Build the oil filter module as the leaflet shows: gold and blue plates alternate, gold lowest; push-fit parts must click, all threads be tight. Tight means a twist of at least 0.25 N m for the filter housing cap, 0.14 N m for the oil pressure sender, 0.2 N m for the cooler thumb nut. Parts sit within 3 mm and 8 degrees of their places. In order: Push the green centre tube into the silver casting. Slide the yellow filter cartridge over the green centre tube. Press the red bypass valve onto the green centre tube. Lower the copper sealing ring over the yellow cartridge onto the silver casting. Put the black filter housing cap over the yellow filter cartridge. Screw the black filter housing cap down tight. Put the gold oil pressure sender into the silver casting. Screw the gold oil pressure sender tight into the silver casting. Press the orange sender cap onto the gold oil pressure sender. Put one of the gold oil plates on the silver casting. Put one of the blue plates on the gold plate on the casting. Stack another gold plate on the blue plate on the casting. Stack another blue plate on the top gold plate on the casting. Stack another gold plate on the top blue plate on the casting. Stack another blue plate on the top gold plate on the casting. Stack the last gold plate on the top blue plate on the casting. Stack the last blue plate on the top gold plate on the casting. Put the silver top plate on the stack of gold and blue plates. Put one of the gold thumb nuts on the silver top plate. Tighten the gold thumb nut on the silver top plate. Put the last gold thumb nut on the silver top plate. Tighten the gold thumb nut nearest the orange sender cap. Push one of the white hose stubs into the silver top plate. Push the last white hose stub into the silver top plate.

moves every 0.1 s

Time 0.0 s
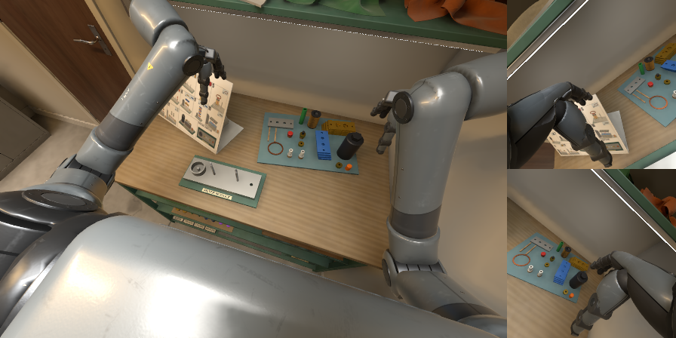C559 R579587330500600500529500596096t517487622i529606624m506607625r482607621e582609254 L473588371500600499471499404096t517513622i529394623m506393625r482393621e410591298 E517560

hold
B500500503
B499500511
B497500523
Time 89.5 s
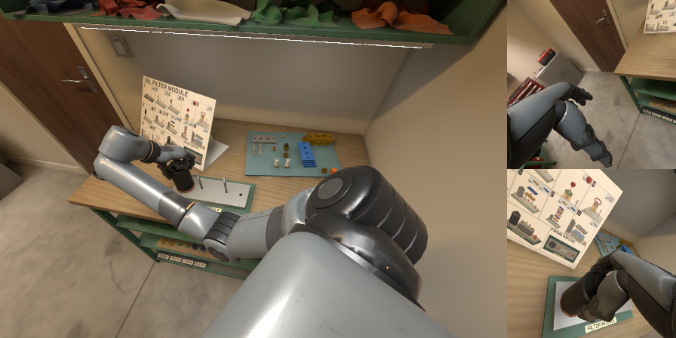C548 R437624362499600500573501568058t515508624i527581625m506583625r486542556e486604294 L365592263501600500574499433096t517513622i529394623m506393625r482393621e405595176 E452548

R499500499500505499500
R500500500
Ri499487499m500487498
R500500500500499500500t502518499i499492500m500492499
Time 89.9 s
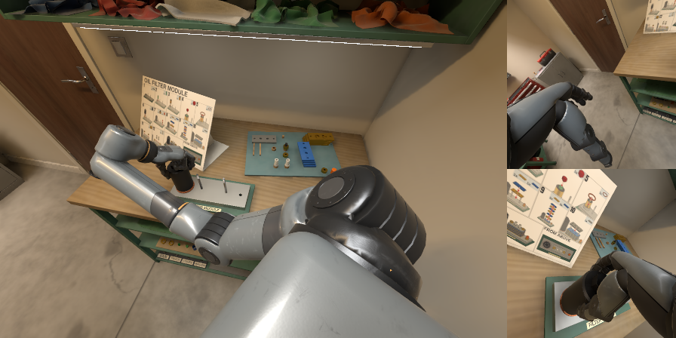C548 R436624362500600500576500565058t517509624i527583625m506584625r486542556e484603293 L365592263501600500574499433096t517513622i529394623m506393625r482393621e404595175 E452548

R500500501500498500500t500503500i500499500m500499500
R500500501500497500500t500499500i500501500m500501500
R500500500500497500500t500499500i500501500m500501500e504503502
R500500500500489500500t500499500i500502500m500502500e513509506
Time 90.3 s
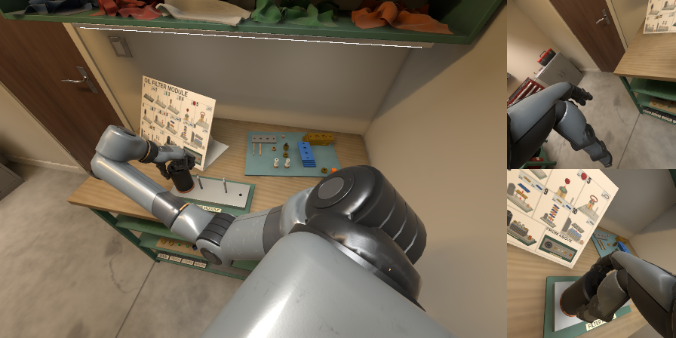C548 R436624362500600500574499568062t517507624i527584625m506586625r486542556e485603293 L365592263501600500574499433096t517513622i529394623m506393625r482393621e404595175 E452548

R500499501500469500500t500498500i500502500m500503500e535522515
R500500500500452500500t500493500i501507500m500507500r500499503e552528521
R501501497499445500500i501505500m500504500r500498506
R501500498499444501500t500497500r500498506e556517521
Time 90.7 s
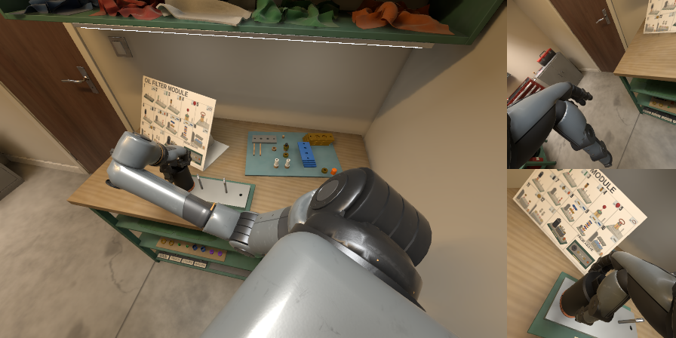C548 R436625362501600500522500598073t517501624i528590625m506592625r487541559e503613299 L365592263501600500574499433096t517513622i529394623m506393625r482393621e404595175 E452548

R501499498500444501500t500501500r500499506e561508533
R501500498500444500500r500500505
R501500499499444500500e544498521
R501499499499445501500
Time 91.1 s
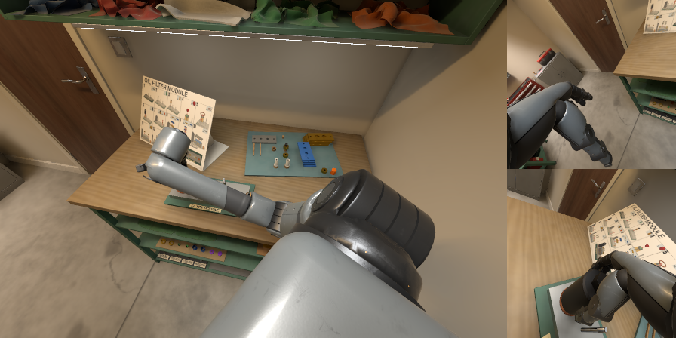C548 R436625361501600500442501582073t517502624i528590625m506591625r487540566e525615311 L365592263501600500574499433096t517513622i529394623m506393625r482393621e404595175 E452548

R501498499500445501500
R501498500500444501500
R501499501499445501500
R501499502499445501500
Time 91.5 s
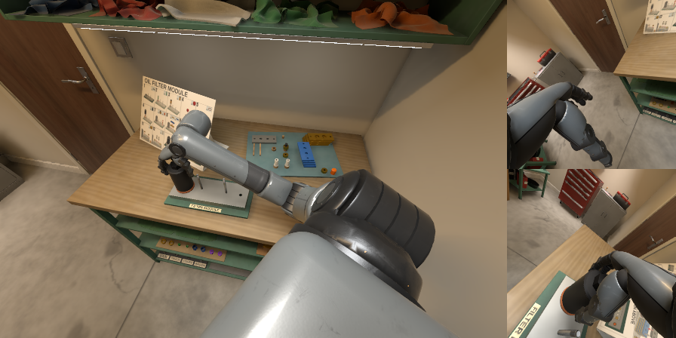C548 R437625361501600501401501513073t517502624i528590625m506591625r487540566e534609322 L365592263501600500574499433096t517513622i529394623m506393625r482393621e404595175 E452548

R501499502499445501500e487475528
R500498501499453501500r500500501
R499498501499474501500
R500498501499492501500
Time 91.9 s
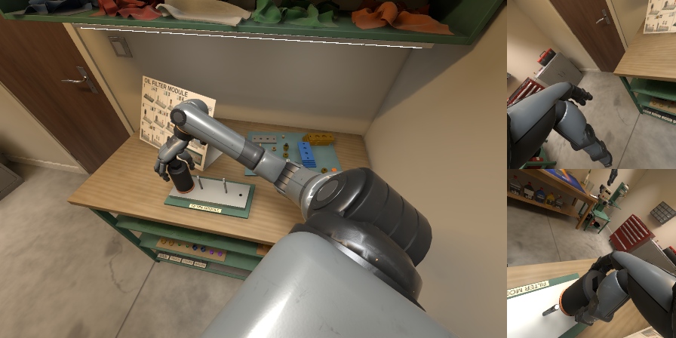C548 R437625361500600501413500452073t517502624i528590625m506591625r487540567e529600330 L365592263501600500574499433096t517513622i529394623m506393625r482393621e405595175 E452548

R501498500
hold
hold
hold
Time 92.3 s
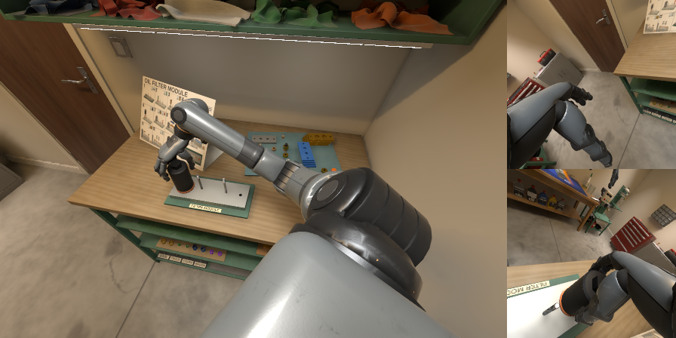C548 R437624361499600500413499451073t517502624i528590625m506591625r487540567e528600331 L365592263501600500574499433096t517513622i529394623m506393625r482393621e404595175 E452548

R499501500
R499501500
hold
hold
R500499500500501500500t500501500i500499500m500499500
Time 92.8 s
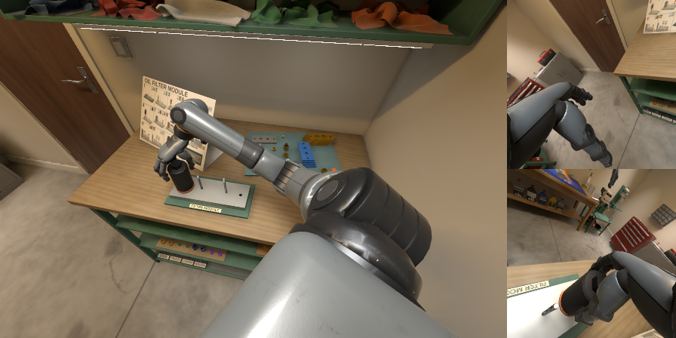C548 R437625361499600500413499451073t517502624i528590625m506591625r487540567e528600331 L365592263501600500574499433096t517513622i529394623m506393625r482393621e404595175 E452548

R500499500500503500500t500505500i500496500m500495500
R500500500500503500500i500495500
R500500500500503500500t500505500i500495500m500495500
R500500500500503500500t500504500i500495500m500495500
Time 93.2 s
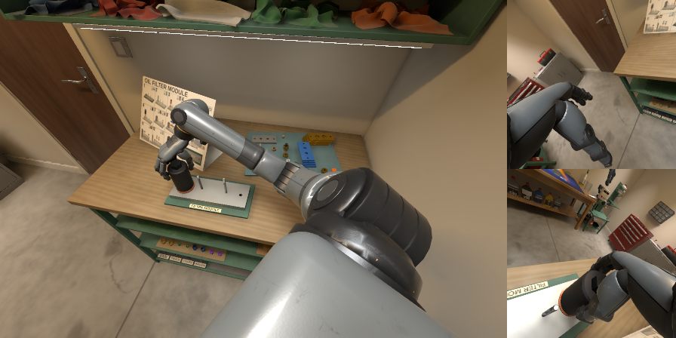C548 R437625361499600500411500455064t517506624i527586625m506586625r487540567e529600330 L365592263501600500574499433096t517513622i529394623m506393625r482393621e404595175 E452548

R500500500500507500500t500499500i500495500m500495500
R500500500500525499500i500501500m500498500
R500500499500544499500t501510500i500496500m500496499r500500498
R500500499500553500500t501521498i499491499m500491498r500500497e512524473
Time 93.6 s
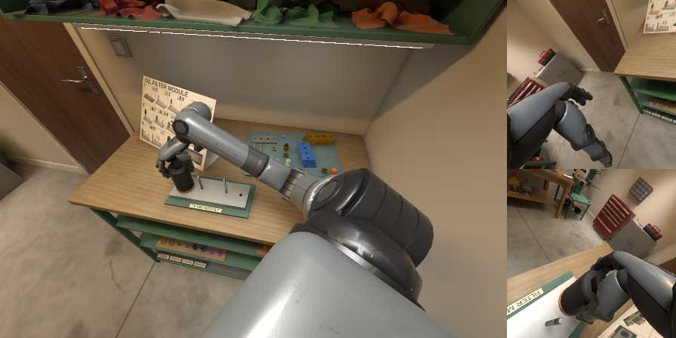C548 R437625361501600500401501489061t517506624i527584625m506584625r487540567e533605326 L365592263501600500574499433096t517513622i529394623m506393625r482393621e405595175 E452548

R500500500500555501500t502528497i499487499m500487497r500500497
R499500500501554500500m500486497r500500497
R499500500501555500500t502527496i499485498m500484497r500500497
R499500501500555500500r500500497
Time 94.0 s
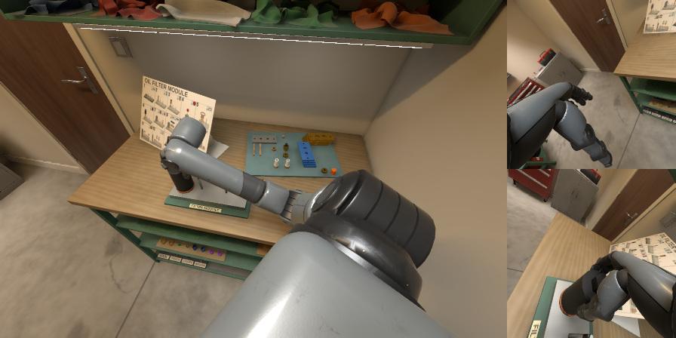C548 R436625361500600500424500565058t516509624i527583625m506584625r487540563e531613315 L365592263501600500574499433096t517513622i529394623m506393625r482393621e404595175 E452548

R499500501500555500500r500500497
R499500501500555499500
R498500500500555499500t503528496r500501497e456494493
R499500500500555499500e457487499
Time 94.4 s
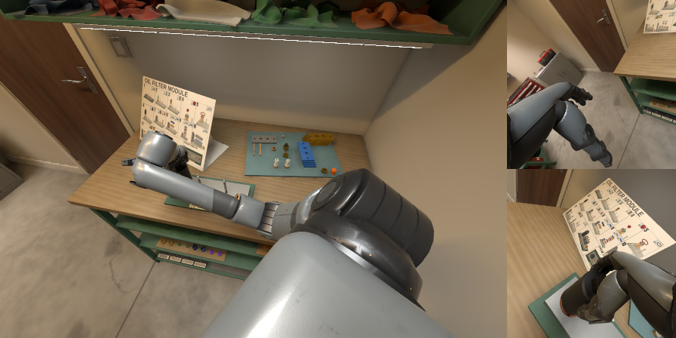C548 R436625362499600499496501600058t516509624i527582624m506583625r487541559e514614309 L365592263501600500574499433096t517513622i529394623m506393625r482393621e404595175 E452548

R499499502500554499500e450485490
R499498502500549499500i499487499r500501498e440484467
R499499501500543499500e438479456
R499500500500534499500e449474465
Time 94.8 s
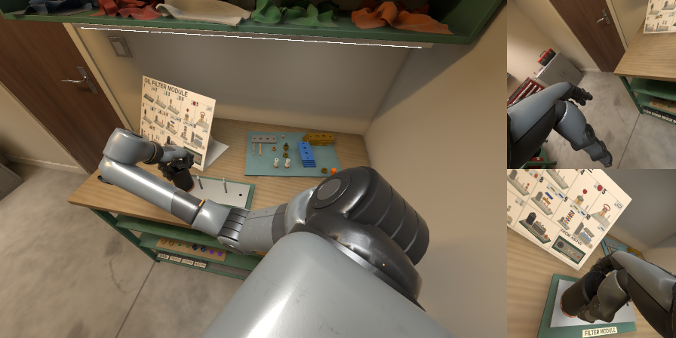C548 R436625362499600500564501577058t515507623i527580625m506582625r487542557e491607297 L365592263501600500574499433096t517513622i529394623m506393625r482393621e404595176 E452548

R498500499500518499500
R498500499500506499500
hold
hold
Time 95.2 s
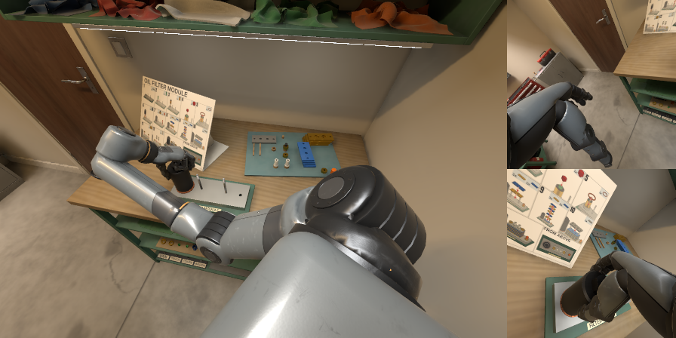C548 R436625362500600500576500565058t515508623i527581625m506583625r486542556e484603293 L365592263501600500574499433096t517513622i529394623m506393625r482393621e404595175 E452548

R498500499500498500500t503519498i499492499m500490498
R498500500499496500500t501504500i500498500m500498500
R498500500499496500500t500499500i500501500m500501500
R499500500500492500500t500498500i500501500m500501500e507506503
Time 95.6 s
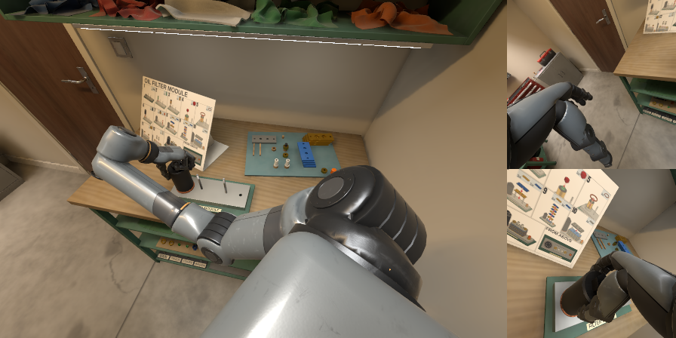C548 R436625362500600500574500567060t515507623i527583625m506585625r486542556e485603293 L365592263501600500574499433096t517513622i529394623m506393625r482393621e404595175 E452548

R499499500500474500500t500498500i500501500m500501500e527519512
R499499500500455500500t500498500i500502500m500502500e548527522
R500501498500446500500t500494500i501507500m500506500r500499503e554526519
R501501497500444500500t501496500m500506500r500499505e554520519
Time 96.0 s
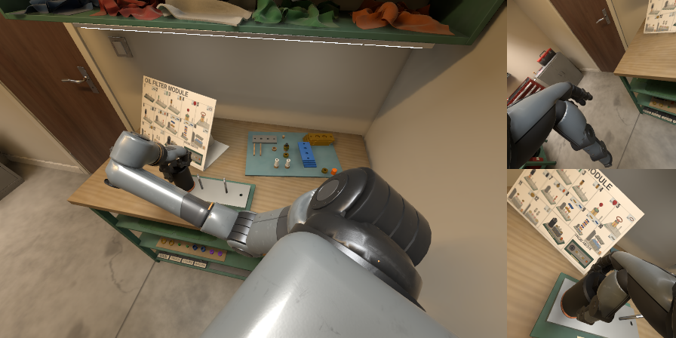C548 R436625362500600501527499596067t515504623i527586625m506588625r487542557e502613299 L365592263501600500574499433096t517513622i529394623m506393625r482393621e404595175 E452548

R501500498499445500500t501498500m500504500r500499505e556511526
R501500498499444499500t501501500m500501500r500499506
R501500499500444500500r500499505
R501499499500444501500r500500504e538496520
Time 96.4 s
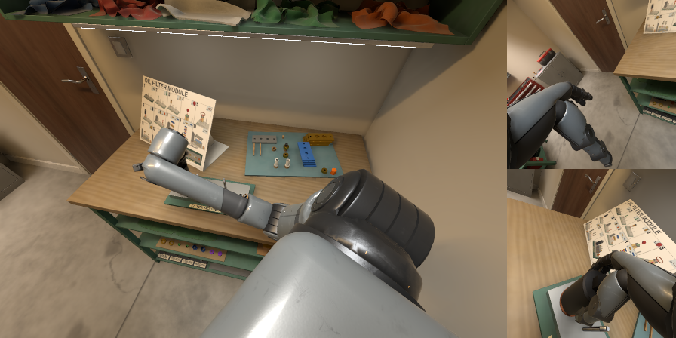C548 R436625361501600500448500585073t516502623i528591625m506592625r487540564e523616308 L365592263501600500574499433096t517513622i529394623m506393625r482393621e404595175 E452548

R501499499500444501500r500500502e535487530
R501499500499444501500
R501499501499444500500
R501499502499444501500
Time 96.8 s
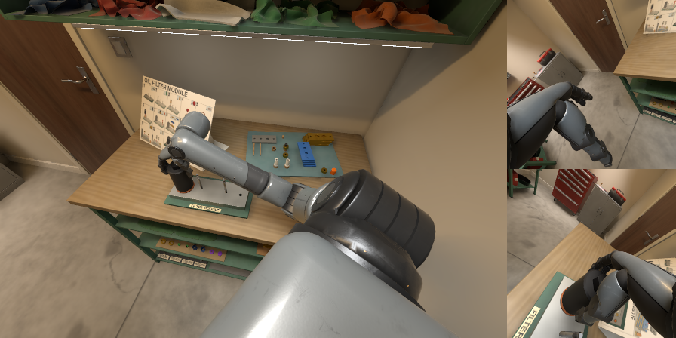C548 R436625361501600501402501519072t516502623i528591625m506592625r487540566e534609321 L365592263501600500574499433096t517513622i529394623m506393625r482393621e404595175 E452548

R501499502499445501500
R500498501499449501500r500500501e481476524
R500498501499467501500
R500498501
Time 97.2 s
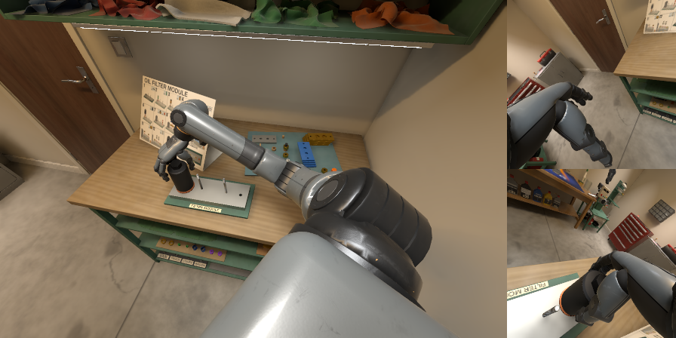C548 R437625361500600500412500452072t516502623i528591625m506592625r487540567e529600331 L365592263501600500574499433096t517513622i529394623m506393625r482393621e404595175 E452548

hold
L501499499
hold
hold
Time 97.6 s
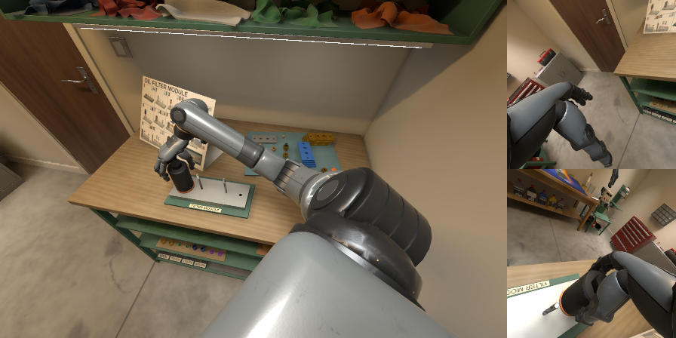C548 R437625361500600500413500451072t516502623i528591625m506592625r487540567e529600331 L365592263501600500574499433096t517513622i529394623m506393625r482393621e404595175 E452548

R499500500500501500500t501505500i500495500m500495500
R499500500500502500500
R500500500500503500500t500505500i500495500m500495500
R501500500500503500500t500501500i500495500m500495500
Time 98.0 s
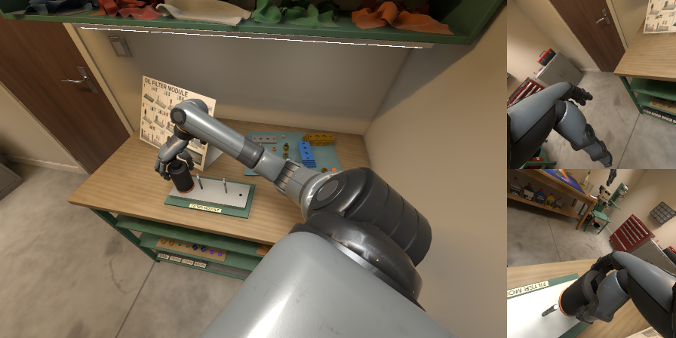C548 R437625361500600500411500454064t517506623i527586625m506587625r487540567e529600331 L365592263501600500574499433096t517513622i529394623m506393625r482393621e404595175 E452548

R500500500500503500500i500495500m500495500
R500500499500507500500i500501500m500499500
R500500500500525500500t501511500i500497500m500496499r500500499
R500500500500544500500t501522498i499491499m500492498r500500497
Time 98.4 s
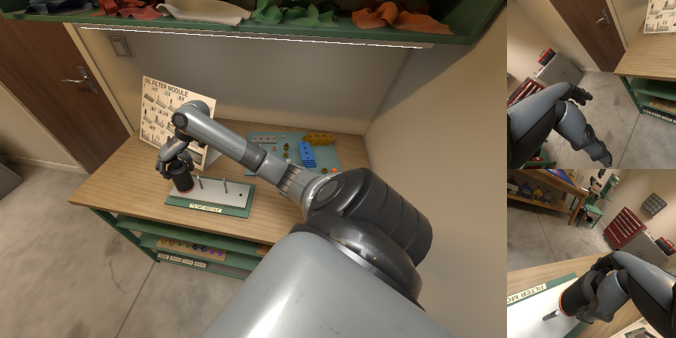C548 R437625361500600500404500470061t516507623i527584625m506584625r487540567e532602329 L365592263501600500574499433096t517513622i529394623m506393625r482393621e405595175 E452548

R500500499500553500500t502529497i499487499m500488498e512524473
R499499499501555500500t502527497i499487499m500487498r500500497
R498499499501555500500t503528496i499485498m500484497r500500497
R498500500500555500500t503527496r500500497
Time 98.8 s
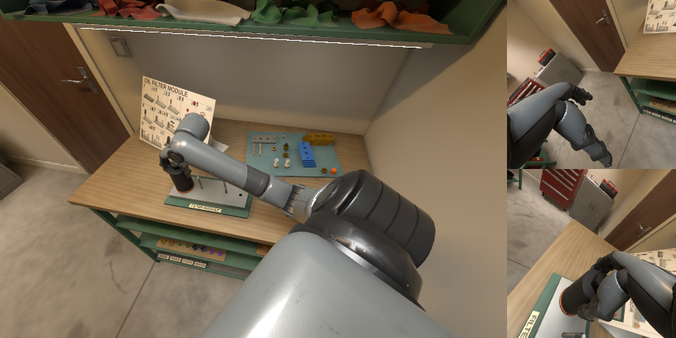C548 R436625361501600500412500548058t516509624i527583625m506584625r487540563e533611318 L365592263501600500574499433096t517513622i529394623m506393625r482393621e404595175 E452548

R498500500500555500500r500500497
R498499500501555500500
R498500500501555500500i499486499m500485497r500500497
R498500500500555499500e456494492
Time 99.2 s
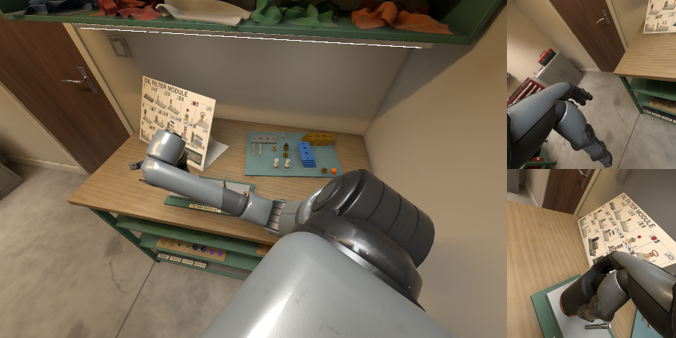C548 R436625361500600500475500597058t515509624i527582624m506584625r487540560e519615309 L365592263501600500574499433096t517513622i529394623m506393625r482393621e404595175 E452548

R498500501500555499500e456487499
R498499502500554500500t504528496r500501499e450485490
R498498503500548500500e441485467
R499498502500542499500e439480456
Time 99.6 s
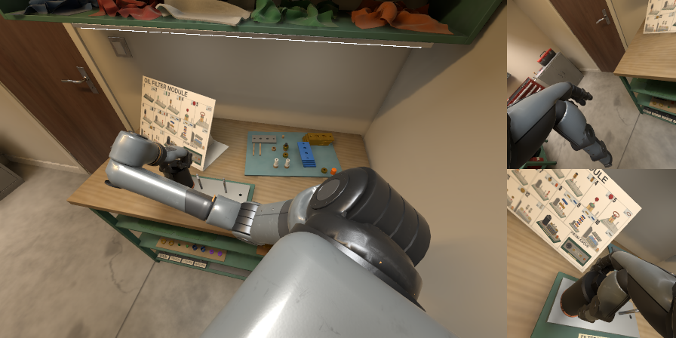C548 R436625362499600500551501586058t514507623i527581625m506583625r487541558e498610302 L365592263501600500574499433096t517513622i529394623m506393625r482393621e404595175 E452548

R498499500500535499500t507530496i499489499m500487498r500501499e448475464
R498500499500520499500
hold
hold
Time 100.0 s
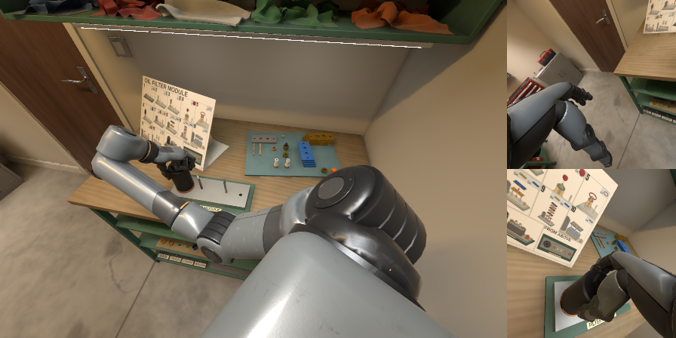C548 R436625362500600500576500565058t516509624i527582625m506584625r487542557e485603294 L365592263501600500574499433096t517513622i529394623m506393625r482393621e404595175 E452548

hold
R498500501500498500500t503521498i499490499m500490498r500501500
R498500501500497500500t501506500i500497500m500497500r500501500
R498500501500497500500t500499500i500501500m500501500r500499500
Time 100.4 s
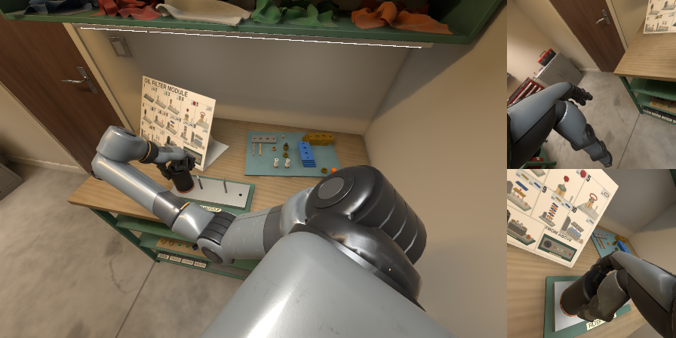C548 R436625362500600500575500567059t516508624i527583625m506584625r486543557e485603293 L365592263501600500574499433096t517513622i529394623m506393625r482393621e404595176 E452548

R498500501500493500500t500499500i500501500m500501500r500499500e506504503
R498499501500475500500t500498500i500502500m500502500e527517512
R499499500500455500500t500498500i500502500m500502500e549527522
R500501498499446500500t500494500i501506500m500506500r500500502e555527519
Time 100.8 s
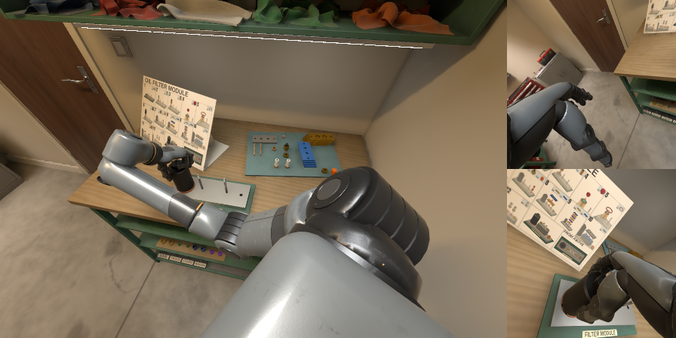C548 R436625362501600501547499588064t516506624i527585625m506587625r487542556e497610298 L365592263501600500574499433096t517513622i529394623m506393625r482393621e405595175 E452548

R501500498499444500500t501496500r500497504e554520518 L502499501
R501500499500444500500m500503500r500499508e557511525
R500500498500444500500t501500500i500502500r500499507
R501500498499444500500r500501505e544500520
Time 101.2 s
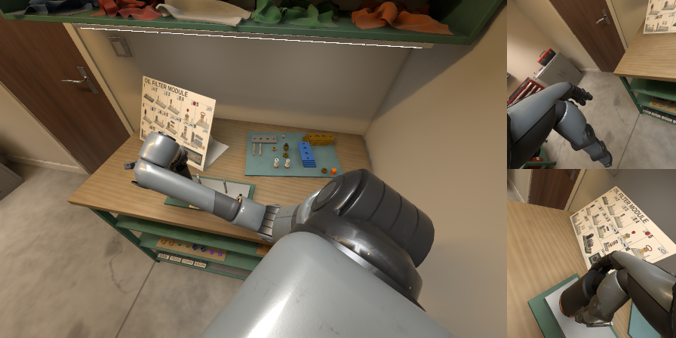C548 R436625361501600501466500594073t516502624i528590625m506591625r487540564e519616307 L365592263501600500574499433096t517513622i529394623m506393625r482393621e404595175 E452548

R501499499499444501500
R501499499499444501500r500500501 L500499499
R501499500500444501500r500500501
R501499501500445501500
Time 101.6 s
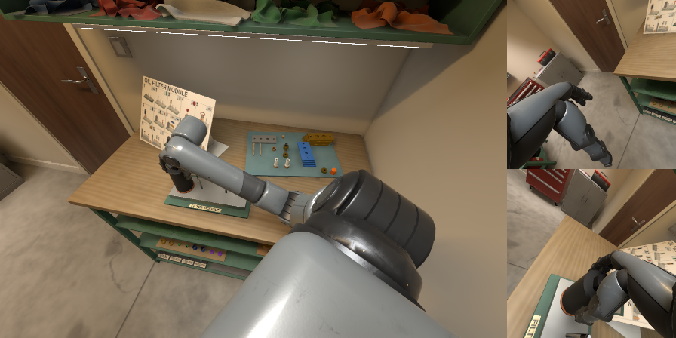C548 R436625361501600501408501538073t517502624i528591625m506591625r487540566e532612317 L365592263501600500574499433096t517513622i529394623m506393625r482393621e404595175 E452548

R501499502499445501500
R501499502499445501500e490475529
R501498501499448501500
R500498501499467501500
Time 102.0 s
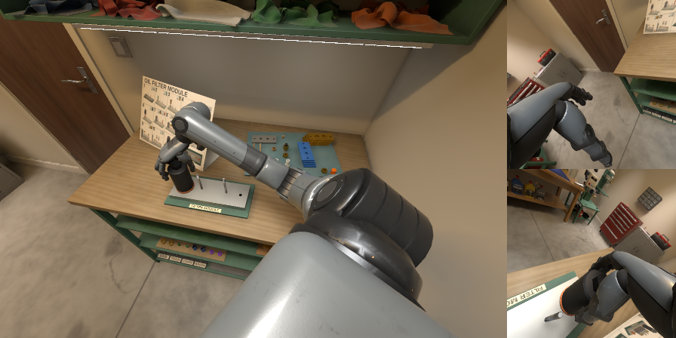C548 R437626361500600501408500460073t517502624i528591625m506591625r487540567e530602329 L365592263501600500574499433096t517513622i529394623m506393625r482393621e404595175 E452548

hold
hold
R500498500500500500500
R500499500t500502500i500499500m500498500
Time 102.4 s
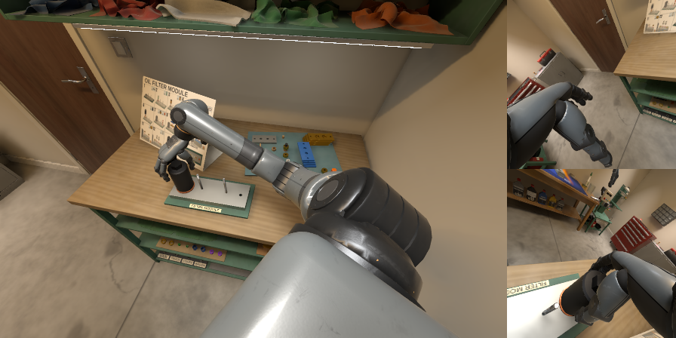C548 R437625361500600500413500451073t517502624i528591625m506591625r487540567e528600331 L365592263501600500574499433096t517513622i529394623m506393625r482393621e404595175 E452548

R500500500500501500500t500505500i500496500m500496500
R500500500500502500500m500496499
R500499500500503500500t500504500i500496500m500495499
R500499500500504500500t500504500i500496500m500495500
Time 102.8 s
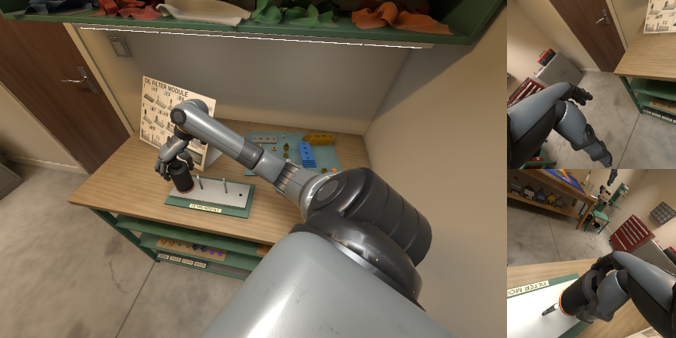C548 R437625361500600500411500453064t517506624i527587625m506587624r487540567e529601330 L365592263501600500574499433096t517513622i529394623m506393625r482393621e404595175 E452548

R500500499500503500500t500504500i500496500m500495500
R500500499500507500500t500499500i500496500m500501500
R500501500500525500500i500496500m500501500
R500501500500544500500t501506500i500499500m500497500e515522478
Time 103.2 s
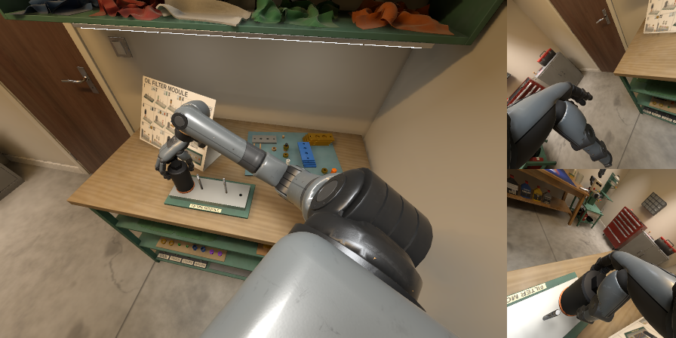C548 R437625361500600500407500463062t516506624i527584625m506586625r487540567e531603328 L365592263501600500574499433096t517513622i529394623m506393625r482393621e404595175 E452548

R500500499500553500500t501518499i500495500m500491499r500500497
R499500499500555500500t502527497i499489499m500487498
R498500500500555500500t503527496i499487498m500486497r500500497
R498500500500555500500t503528496i499486498m500485497r500500497
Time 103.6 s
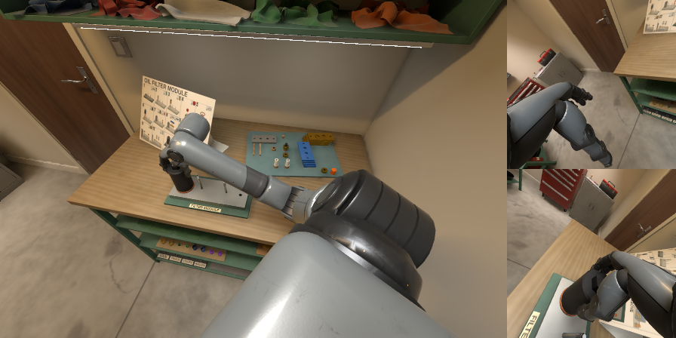C548 R436625361500600499412501548058t516509624i527583625m506584625r487540564e532612317 L365592263501600500574499433096t517513622i529394623m506393625r482393621e404595175 E452548

R498500500501555500500m500485497r500500497
R498499501501555499500r500500497
R498500501500555499500r500500497
R498500500500554499500e459493494
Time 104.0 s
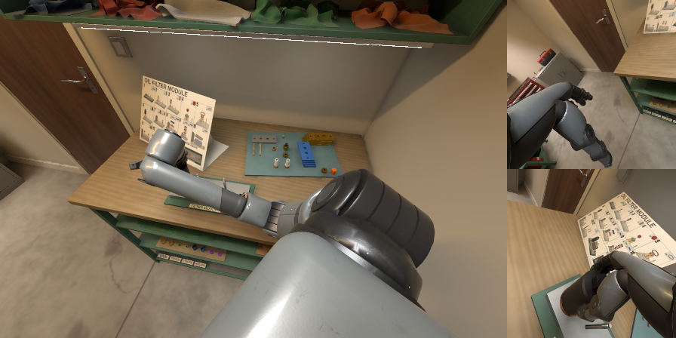C548 R436625361500600499476501597058t515509624i527583624m506583625r487541560e518615308 L365592263501600500574499433096t517513622i529394623m506393625r482393621e404595175 E452548

R498500501500554499500i499487499r500501498
R499499502501555500500
R499498503501553500500e438481467
R499498503500549499500t505528496r500501498e431473454
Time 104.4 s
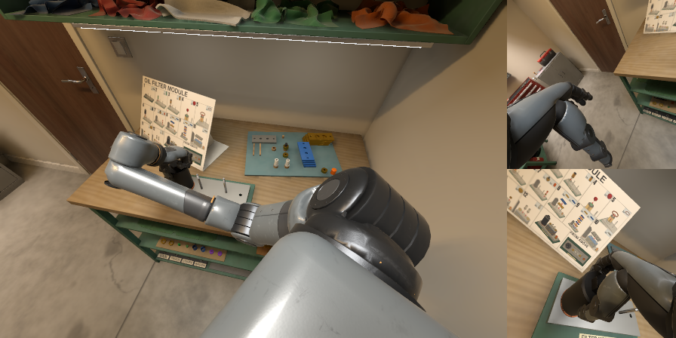C548 R436625362499600500553500585058t514507623i527581625m506582625r487541558e497609301 L365592263501600500574499433096t517513622i529394623m506393625r482393621e404595175 E452548

R498500499499533498500e450474467
R498500499500513499500
hold
hold
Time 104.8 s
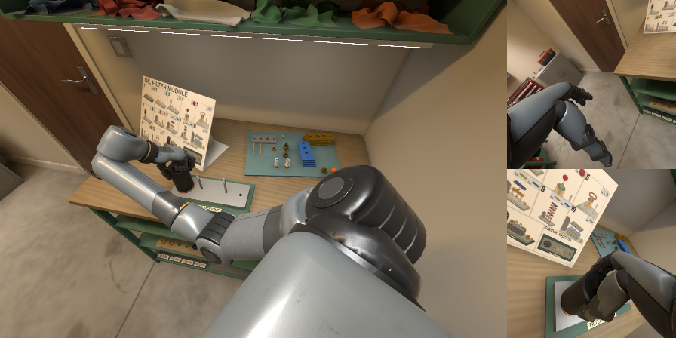C548 R436625362500600500576500565058t515509624i527582625m506584625r486542556e484603293 L365592263501600500574499433096t517513622i529394623m506393625r482393621e404595175 E452548

R498500500500498499500t505526497i499488499m500487498r500501500
R498500500500497499500t502512500i500495500m500494500
R498499500500496500500t499500500i500500501m500500501r500499500
R498499501500493500500t499499500i500501500m500501500r500499500e508505505
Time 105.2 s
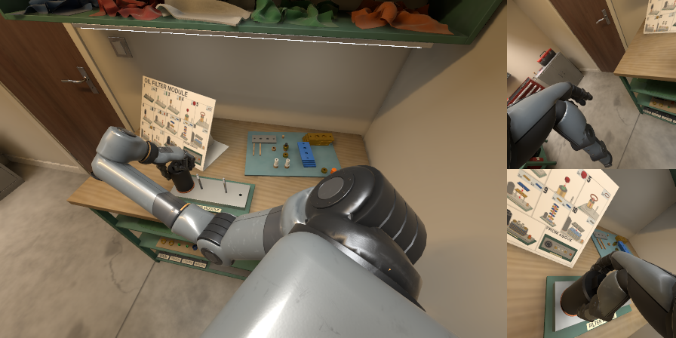C548 R436625362500600500574499567060t516508624i527584625m506585625r486543556e485604293 L365592263501600500574499433096t517513622i529394623m506393625r482393621e404595175 E452548

R499499501500475500500t500498500i500501500m500501500e528518514
R499500500500455500500t500498500i500501499m500501499e549527523
R500501498499446500500t500496500i500504500m500503500e555526519
R501500498499444500500t501494500i501506500m500506500r500499505e555519519
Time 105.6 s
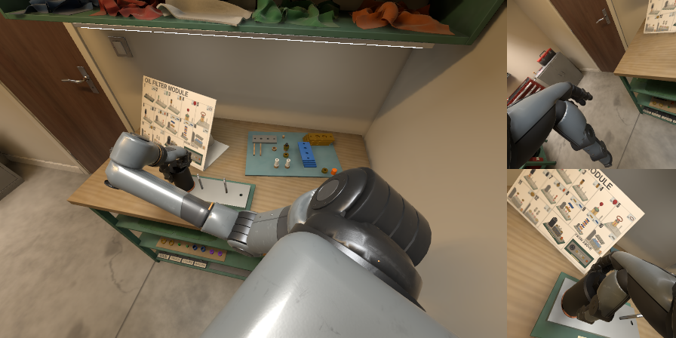C548 R436625362500600501528499596065t515505624i527586625m506587625r487542556e502613300 L365592263501600500574499433096t517513622i529394623m506393625r482393621e404595175 E452548

R502500498500444500500t501496500m500504500r500498507e557511526 L501500501
R501501498500444500500t501499500r500499508
R501500498499443500500e545500520
R501499499500444500500r500500503
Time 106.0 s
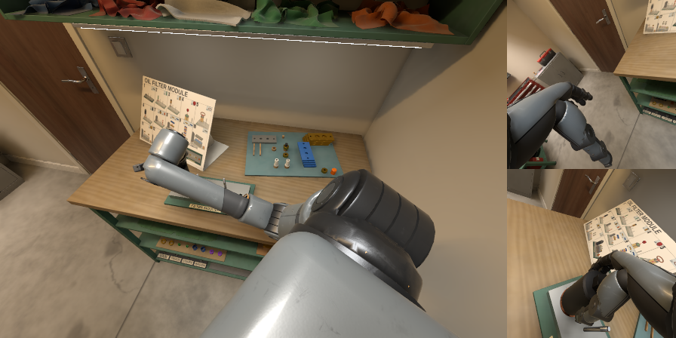C548 R436625361501600500448500585073t516502624i528591625m506591625r487540565e524616309 L365592263501600500574499433096t517513622i529394623m506393625r482393621e404595175 E452548

R501499499500444500500r500500502 L500500499
R501499500500444501500
R501499501499444501500
R501499501499444501500
